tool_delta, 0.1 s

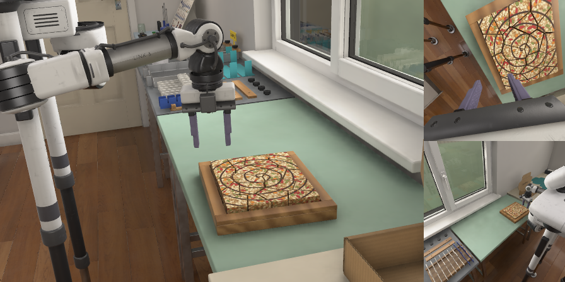R -26 385 985, 1 100 0, 100 -1 -2, 57. Base. Camera 542, -3 37 93, 100 7 0

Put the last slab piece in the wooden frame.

R525465462500500500540
